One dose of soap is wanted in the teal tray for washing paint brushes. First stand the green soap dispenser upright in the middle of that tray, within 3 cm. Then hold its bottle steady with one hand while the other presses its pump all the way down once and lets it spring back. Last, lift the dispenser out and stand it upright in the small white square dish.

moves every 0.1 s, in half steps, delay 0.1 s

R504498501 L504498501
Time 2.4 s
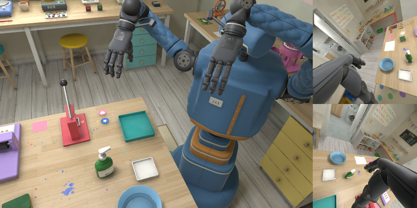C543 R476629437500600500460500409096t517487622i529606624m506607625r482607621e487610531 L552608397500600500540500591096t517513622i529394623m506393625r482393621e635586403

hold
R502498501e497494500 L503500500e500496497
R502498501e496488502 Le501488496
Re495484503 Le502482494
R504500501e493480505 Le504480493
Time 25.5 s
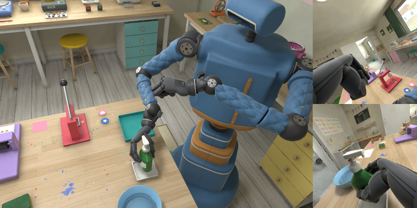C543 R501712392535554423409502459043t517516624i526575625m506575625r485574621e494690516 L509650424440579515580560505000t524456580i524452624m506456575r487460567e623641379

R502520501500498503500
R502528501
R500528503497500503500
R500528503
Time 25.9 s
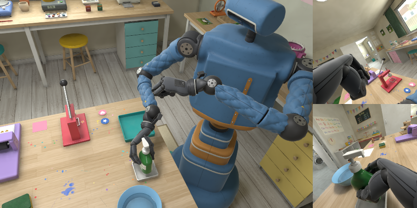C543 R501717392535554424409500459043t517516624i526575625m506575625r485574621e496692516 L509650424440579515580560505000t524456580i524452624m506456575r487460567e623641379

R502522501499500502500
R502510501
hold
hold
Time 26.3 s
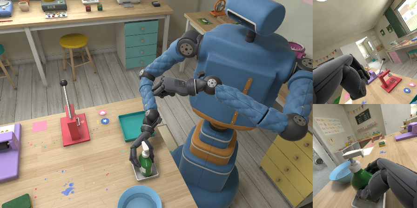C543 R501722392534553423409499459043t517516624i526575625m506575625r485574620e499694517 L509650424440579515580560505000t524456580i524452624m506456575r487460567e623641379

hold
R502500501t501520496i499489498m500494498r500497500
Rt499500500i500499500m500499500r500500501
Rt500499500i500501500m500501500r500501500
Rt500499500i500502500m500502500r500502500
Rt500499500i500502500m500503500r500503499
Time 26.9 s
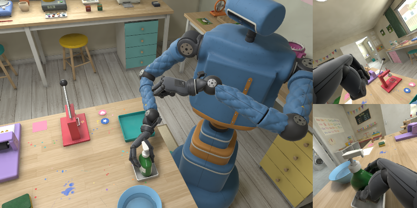C543 R500722392534554423409499459047t518513624i526576625m506576625r485575621e499694517 L509650424440579515580560505000t524456580i524452624m506456575r487460567e623641379

R504498501t500498500i500503500m500503500r500503500
Rt500493500i501508500m500508500r499508500
Rt499491500i501511500m500511500r499511500
Rt499494500i501508500m500508500r499509500
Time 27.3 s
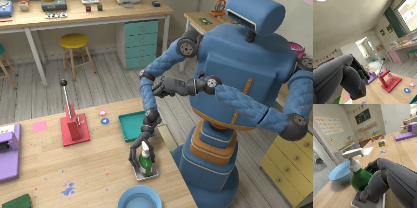C543 R501722392534554423409499459057t518509624i527582625m506582625r484581621e499694517 L509650424440579515580560505000t524456580i524452624m506456575r487460567e623641379

hold
hold
Rt500501500
R499492507
R494484519
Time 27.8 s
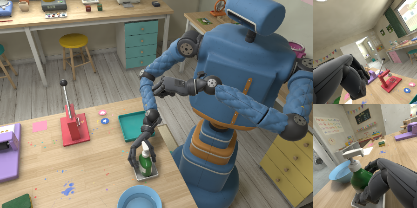C543 R501722392534554423409499459067t517505624i527588625m506588625r484588621e499694517 L509650424440579515580560505000t524456580i524452624m506456575r487460567e623641379

R486472535e475468529
R480460551e465450544
R476446558
R477434557
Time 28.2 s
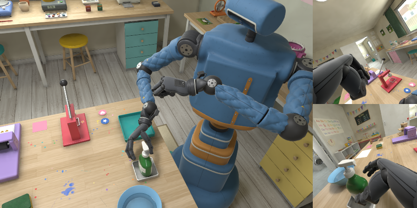C543 R497716401534554423409499459066t517505624i527588625m506588625r484588621e494688523 L509650424440579515580560505000t524456580i524452624m506456575r487460567e623641379

R480426551
R482424545
R487434536e467422529
R492450525
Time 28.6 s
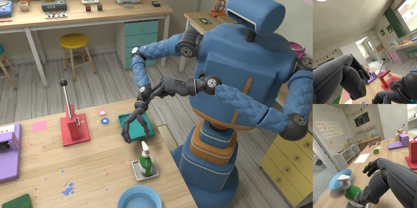C543 R492700411534554423409499459066t517505624i527588625m506588625r484588621e487671534 L509650424440579515580560505000t524456580i524452624m506456575r487460567e623641379

R495470515
R499486507
R503494503
hold
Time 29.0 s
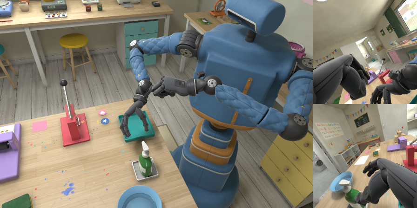C543 R491696414534554423409499459066t517505624i527588625m506588625r484588621e484663537 L509650424440579515580560505000t524456580i524452624m506456575r487460567e623641379

hold
hold
hold
hold
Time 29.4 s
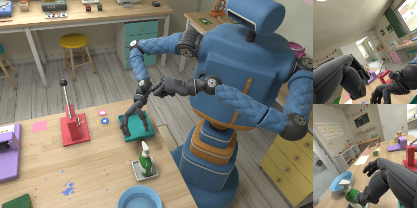C543 R491696414534554423409499459066t517505624i527588625m506588625r484588621e484663537 L509650424440579515580560505000t524456580i524452624m506456575r487460567e623641379

hold
hold
hold
hold
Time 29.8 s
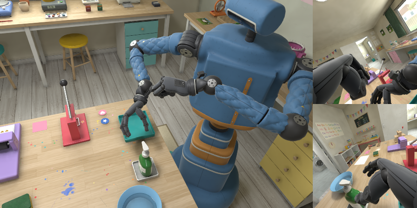C543 R491696414534554423409499459066t517505624i527588625m506588625r484588621e484663537 L509650424440579515580560505000t524456580i524452624m506456575r487460567e623641379

done
